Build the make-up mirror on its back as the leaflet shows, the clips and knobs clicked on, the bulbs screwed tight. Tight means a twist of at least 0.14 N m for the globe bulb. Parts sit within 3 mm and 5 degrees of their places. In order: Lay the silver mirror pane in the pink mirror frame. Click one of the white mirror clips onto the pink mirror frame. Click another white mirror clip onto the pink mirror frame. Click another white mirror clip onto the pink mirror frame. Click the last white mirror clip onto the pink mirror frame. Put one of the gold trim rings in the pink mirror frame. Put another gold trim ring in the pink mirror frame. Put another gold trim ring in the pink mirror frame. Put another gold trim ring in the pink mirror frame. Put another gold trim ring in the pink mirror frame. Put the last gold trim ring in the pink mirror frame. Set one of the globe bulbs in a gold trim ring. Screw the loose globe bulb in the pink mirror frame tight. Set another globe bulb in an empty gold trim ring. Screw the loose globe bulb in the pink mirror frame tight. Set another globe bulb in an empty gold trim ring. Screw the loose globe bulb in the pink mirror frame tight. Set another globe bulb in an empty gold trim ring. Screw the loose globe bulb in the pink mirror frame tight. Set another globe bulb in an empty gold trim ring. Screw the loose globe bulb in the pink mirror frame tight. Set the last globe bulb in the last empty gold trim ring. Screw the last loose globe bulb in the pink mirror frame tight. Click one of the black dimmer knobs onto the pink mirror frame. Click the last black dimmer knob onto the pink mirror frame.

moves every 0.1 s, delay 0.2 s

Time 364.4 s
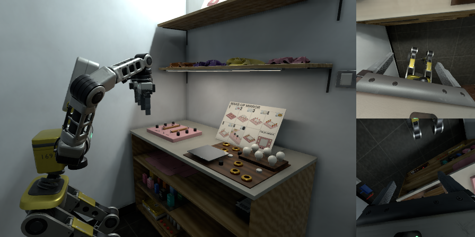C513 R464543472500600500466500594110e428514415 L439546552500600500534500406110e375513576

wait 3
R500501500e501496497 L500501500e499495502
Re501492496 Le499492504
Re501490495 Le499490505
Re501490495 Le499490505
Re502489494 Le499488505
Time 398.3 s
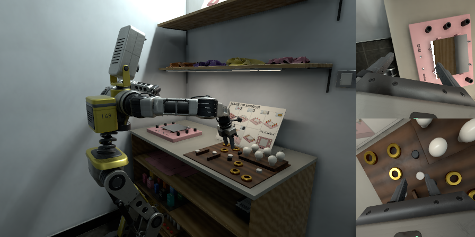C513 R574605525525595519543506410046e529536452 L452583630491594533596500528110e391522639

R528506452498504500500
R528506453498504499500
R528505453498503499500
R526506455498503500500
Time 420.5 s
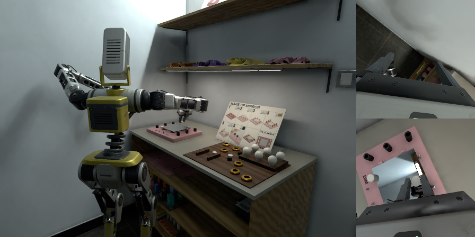C513 R503600659477586546590500545026e531550563 L356583620469594516546500589110e318498578

R496510524501504499500
R499510512
R500508504500501500500
hold
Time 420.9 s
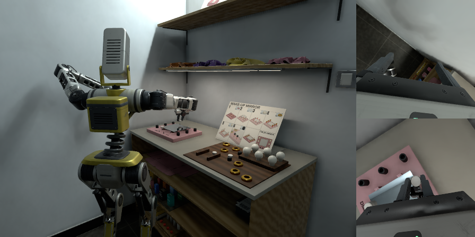C513 R500602676482585549594500535026e517551577 L356583621469594516546500589110e318498578

hold
hold
R501503500
R501506500
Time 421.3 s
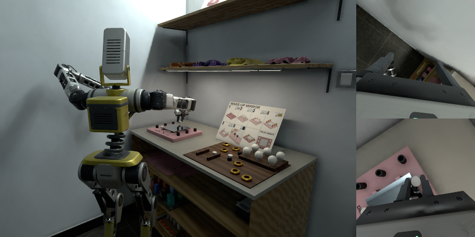C513 R500604677482585549594500534026e516552578 L356583620469594516546500589110e318498578

R500508499
R500508499
R500508500
R500509500
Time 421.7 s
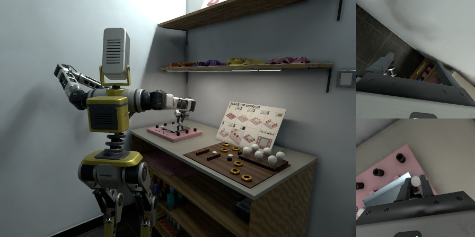C513 R500607677482585549594500535026e516553578 L356583620469594516546500589110e318498578

R500511500
R501514499
R501517499
R501519499
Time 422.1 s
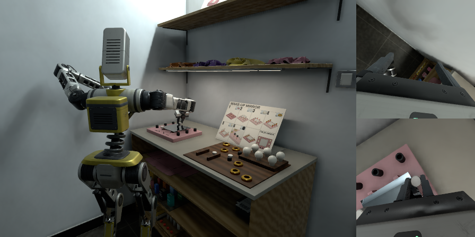C513 R500607677482585550594500535026e515554578 L356582620470594516546500589110e318498578

hold
hold
R501512500
R501506500
R501501500
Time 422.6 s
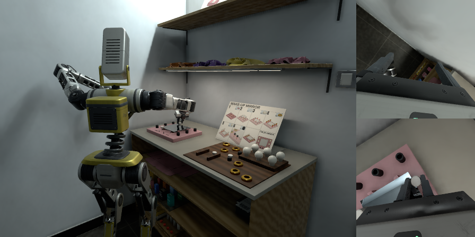C513 R500608677481584551594500535026e515554578 L356583620470594516546500589110e318498578

R501497500
R501496500
hold
hold
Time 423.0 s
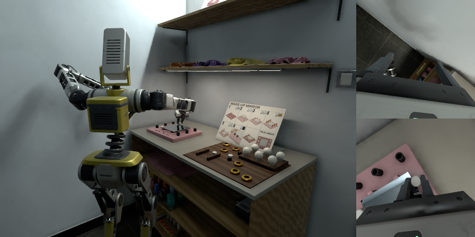C513 R500608677482585549594500535026e515554578 L356583621469594516546500589110e318499578

R501498500
R501500500500500500514
hold
hold
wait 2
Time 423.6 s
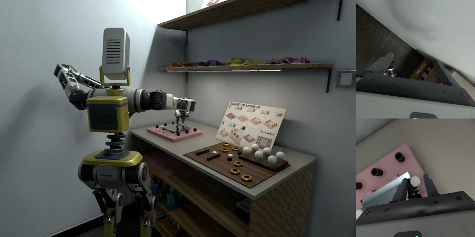C513 R500607677482585549594500535040e515554578 L356583620469594516546500589110e318498578

hold
R500496497
R502491493500499500500
R507488481499497500500
R512490467498496499500
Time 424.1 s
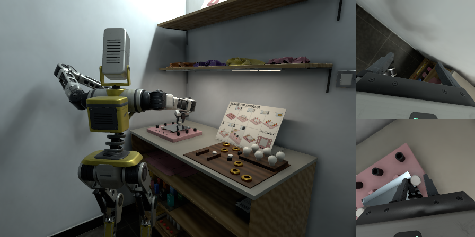C513 R500606676482585549594500535040e516553578 L356583621469594516546500589110e318498578

R516493456498495499500
R518497450498494499500e536492458
R518499448497493500500
R518500447497493500506
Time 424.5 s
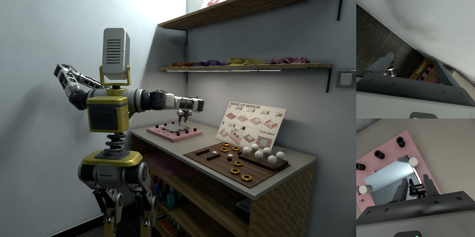C513 R506602661480587546591499541040e528551567 L356583620469594516546500589110e318498578

R519501447497493499500
R519503447497493499500
R519504447497494499500
R519504447497494499500
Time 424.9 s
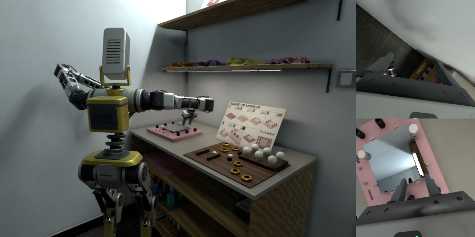C513 R514602638478589541587499549046e540548548 L356583620469594516546500589110e318498578

R519503448497493499500
R519504448497493499500
R519504448498493498500
R519504448498493498500
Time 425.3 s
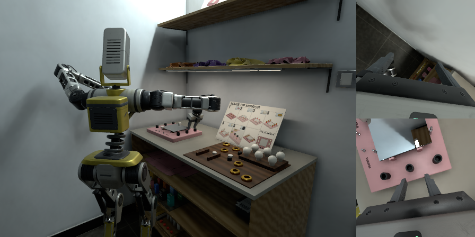C513 R523604615476590535582500557046e546543528 L356583620469594516546500589110e318498578

R519504448497494499500
R519505448497494499500
R519505448497493498500e491483462
R519504448498493498500e489486465
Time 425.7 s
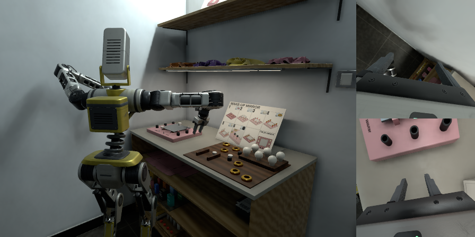C513 R531605593475592530576500565046e546536509 L356583620469594516546500589110e318498578

R519505449498494499500
R519505449498494499500
R519505448497493498500
R519505448497493498500
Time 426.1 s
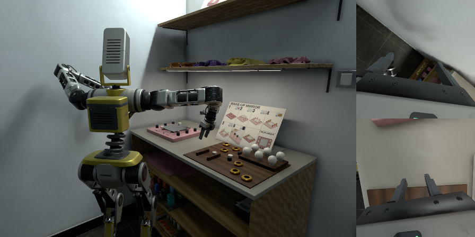C513 R540608570475593525569500572046e542528493 L356583620469594516546500589110e318498578

R519506449498494498500e484494474
R518506452499494498500e485495478
R515506461499495498500e489496485
R511507471498496499500e493497491
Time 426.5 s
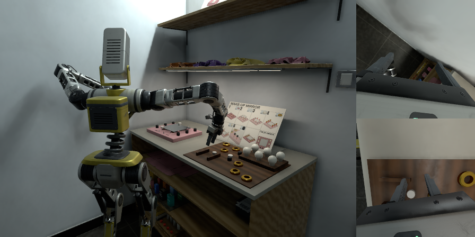C513 R549610548476595520562500578046e535524481 L356583620469594516546500589110e318498578

R506506485e498501497
R502505495
R501503500
R500502501
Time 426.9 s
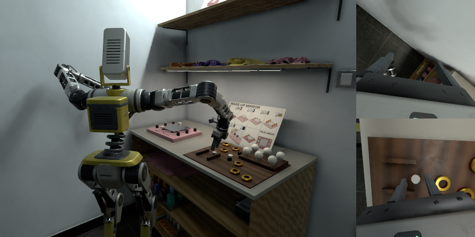C513 R553612538476595517558500581046e532523477 L356583620469594516546500589110e318498578

hold
hold
R499505499500500499491
R499510499
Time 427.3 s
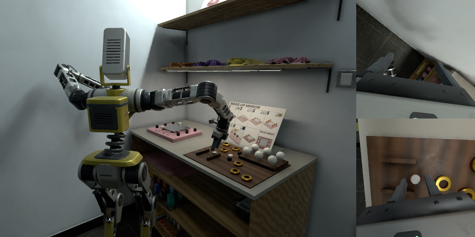C513 R553613538476595517559500581046e532523477 L356583620469594516546500589110e318498578

R499512499
R500512499
R500507500
R500502500
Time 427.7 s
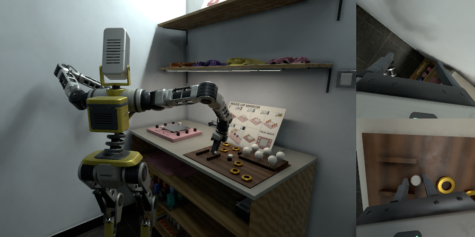C513 R552617537477596517559500581037e533523478 L356583620469594516546500589110e318498578

hold
R500500500500500500463
hold
hold
hold
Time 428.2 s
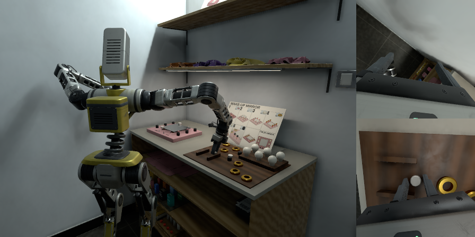C513 R552619537477596517559500581029e533524478 L356583620469594516546500589110e318498578

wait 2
R500494501
R499486504500501500500
R495479516500504500500
R492475529500507500500
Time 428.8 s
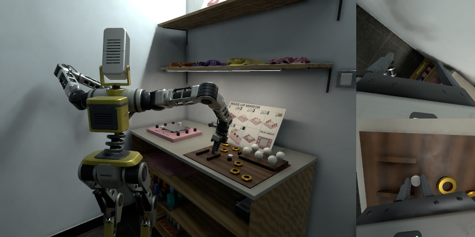C513 R552618537477596517559500581027e533524478 L356583620469594516546500589110e318498578

R488478541500510501500
R486483549500511501500e513505519
R485488553500512500500e516510524
R485491554500513500500
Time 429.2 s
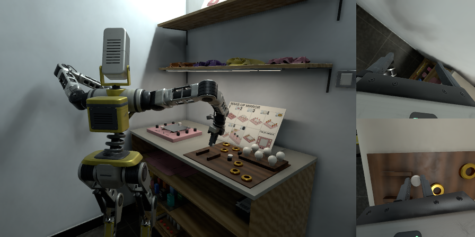C513 R549608549478596519566500575027e534521480 L356583620469594516546500589110e318498578

R485494553501513500500
R485495553501513500500
R485496554500513500500
R485497554500514500500
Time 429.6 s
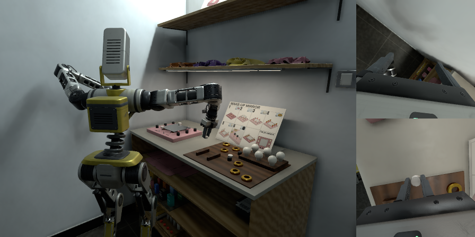C513 R542604572482596523579500562027e541526493 L356583620469594516546500589110e318498578

R485498554500514499500
R485499554501513499500
R485499554501513500500
R485499553500513500500
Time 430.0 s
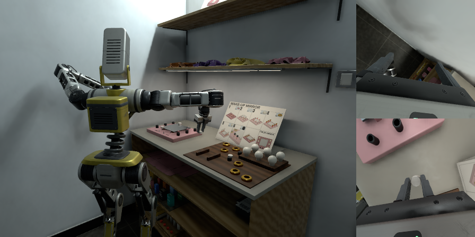C513 R535602595487596526589500545027e546536510 L356583620469594516546500589110e318498578

R485499553500513500500e493520552
R485499554501513500500e489514553
R485500554501513499500
R485500553500513499500
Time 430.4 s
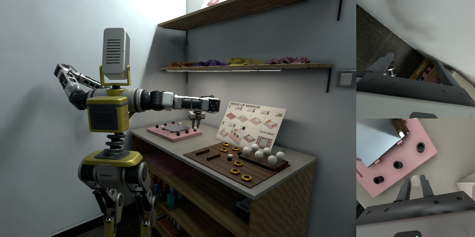C513 R528602619492596528596500527027e545546532 L356583621469594516546500589110e318498578

R486500552500513500500
R486501550501512500500
R489503541501510499500
R492504530501507499500
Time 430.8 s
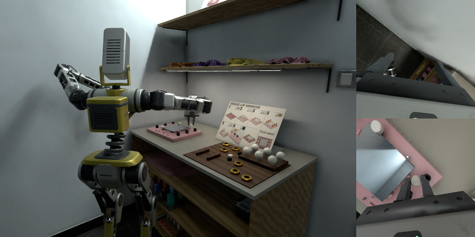C513 R521602642498596529600500507027e536551555 L356583620469594516546500589110e318498578

R497506515501504500500
R499505505
R501504500500500500500
hold
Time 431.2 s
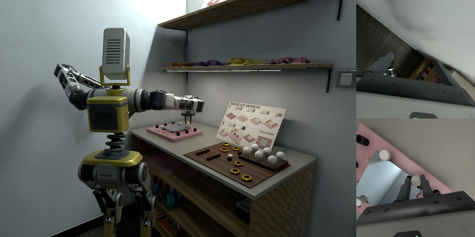C513 R517603655501595530600500496027e527552568 L356583621469594516546500589110e318498578

hold
hold
R501502500
R501505500
R501507500
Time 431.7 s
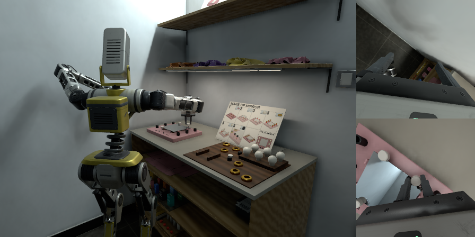C513 R518604655502595530600500496027e527552568 L356583620469594516546500589110e318498578

R500508500
R500508500
R500510499
R500509499
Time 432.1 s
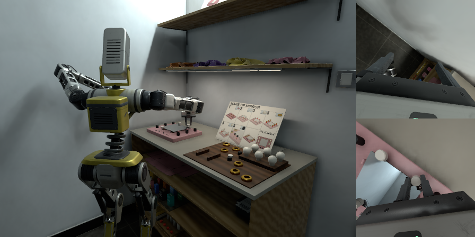C513 R518607655501595530600500496027e527553568 L356583620469594516546500589110e318498578

R501513499
R501516499
R501518499
hold
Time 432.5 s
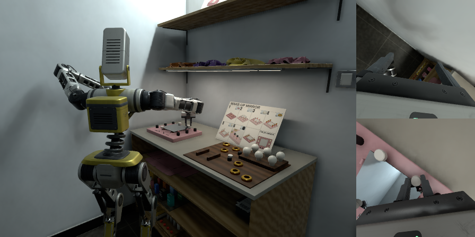C513 R518608655502595531600500496027e527554567 L356583620470594516546500589110e318498578

hold
R501512499
R501506499
R500500499
R500496499
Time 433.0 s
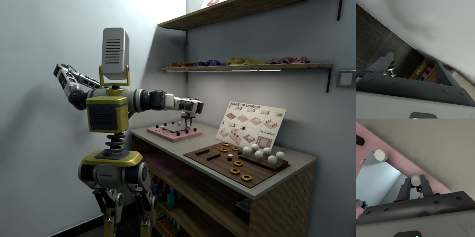C513 R518608656501595531600500496027e527554567 L356583620470594516546500589110e318498579

R500496499
hold
hold
hold
